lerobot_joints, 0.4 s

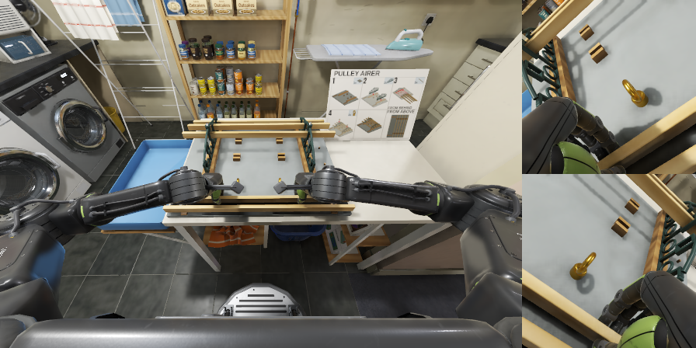R joints 66 46 -84 128 35 -85 81, 418 -130 43, -3 0 -100, 100 2 -3, 9, tips 15 35 124, 21 59 125, 4 59 125, -13 58 122, -27 56 109. L joints 56 47 -73 129 32 -89 76, 416 142 44, -3 0 -100, -100 0 3, 9, tips 15 -34 124, 21 -58 125, 4 -58 126, -13 -58 122, -28 -55 109. Torso joints 401. Base. Head 0 50. Camera 100 0 546, 64 0 -77, 0 -100 0
{"right_j1.pos": 65.6, "right_j2.pos": 45.8, "right_j3.pos": -84.2, "right_j4.pos": 128.1, "right_j5.pos": 34.7, "right_j6.pos": -85.3, "right_j7.pos": 81.4, "right_grip.pos": 9, "right_thumb_x.pos": 15.0, "right_thumb_y.pos": 35.1, "right_thumb_z.pos": 124.3, "right_index_x.pos": 21.3, "right_index_y.pos": 58.6, "right_index_z.pos": 125.3, "right_middle_x.pos": 4.1, "right_middle_y.pos": 59.0, "right_middle_z.pos": 125.2, "right_ring_x.pos": -12.7, "right_ring_y.pos": 58.4, "right_ring_z.pos": 122.2, "right_little_x.pos": -27.3, "right_little_y.pos": 56.3, "right_little_z.pos": 108.9, "left_j1.pos": 56.1, "left_j2.pos": 46.7, "left_j3.pos": -73.5, "left_j4.pos": 129.1, "left_j5.pos": 32.3, "left_j6.pos": -88.9, "left_j7.pos": 76.0, "left_grip.pos": 9, "left_thumb_x.pos": 15.1, "left_thumb_y.pos": -34.3, "left_thumb_z.pos": 124.5, "left_index_x.pos": 20.6, "left_index_y.pos": -57.8, "left_index_z.pos": 125.2, "left_middle_x.pos": 3.8, "left_middle_y.pos": -58.3, "left_middle_z.pos": 125.5, "left_ring_x.pos": -12.8, "left_ring_y.pos": -57.8, "left_ring_z.pos": 122.1, "left_little_x.pos": -27.8, "left_little_y.pos": -54.7, "left_little_z.pos": 108.6, "t1.pos": 401.2, "forward.pos": 0.0, "left.pos": 0.0, "turn_left.pos": 0.0, "pan.pos": 0.0, "tilt.pos": 49.9}

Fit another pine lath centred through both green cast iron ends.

{"right_j1.pos": 69.6, "right_j2.pos": 48.0, "right_j3.pos": -82.0, "right_j4.pos": 130.3, "right_j5.pos": 40.2, "right_j6.pos": -87.1, "right_j7.pos": 79.6, "right_grip.pos": 0, "right_thumb_x.pos": 16.8, "right_thumb_y.pos": 49.0, "right_thumb_z.pos": 119.2, "right_index_x.pos": 20.5, "right_index_y.pos": 52.8, "right_index_z.pos": 123.1, "right_middle_x.pos": 4.2, "right_middle_y.pos": 56.8, "right_middle_z.pos": 123.5, "right_ring_x.pos": -12.0, "right_ring_y.pos": 54.7, "right_ring_z.pos": 121.4, "right_little_x.pos": -27.1, "right_little_y.pos": 55.7, "right_little_z.pos": 108.7, "left_j1.pos": 59.1, "left_j2.pos": 44.4, "left_j3.pos": -71.2, "left_j4.pos": 130.3, "left_j5.pos": 36.3, "left_j6.pos": -93.3, "left_j7.pos": 76.5, "left_grip.pos": 0, "left_thumb_x.pos": 16.8, "left_thumb_y.pos": -47.9, "left_thumb_z.pos": 120.2, "left_index_x.pos": 20.3, "left_index_y.pos": -52.1, "left_index_z.pos": 123.2, "left_middle_x.pos": 3.9, "left_middle_y.pos": -55.3, "left_middle_z.pos": 124.4, "left_ring_x.pos": -12.5, "left_ring_y.pos": -54.6, "left_ring_z.pos": 121.3, "left_little_x.pos": -27.8, "left_little_y.pos": -54.8, "left_little_z.pos": 108.8, "t1.pos": 401.4, "forward.pos": 0.0, "left.pos": 0.0, "turn_left.pos": 0.0, "pan.pos": 0.0, "tilt.pos": 49.9}
